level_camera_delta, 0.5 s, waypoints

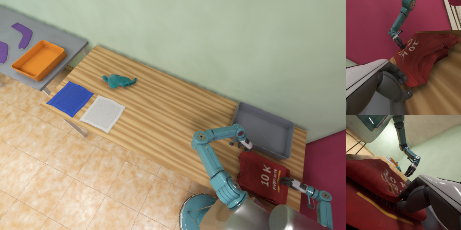R 873 1235 110, -40 86 31, -69 -51 52, 1, tips 14 35 125, 21 50 125, 3 53 126. L 601 1190 332, 8 100 -4, -89 9 44, 26, tips 15 -27 124, 21 -67 125, 5 -67 125. Base. Camera 1296, 7 90 44, 100 -8 0

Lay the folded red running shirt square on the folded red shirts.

R510496496499501498499t504532485i497480490m502488494 L499500500500500500501t500500500i500500500m500500500 B500500500
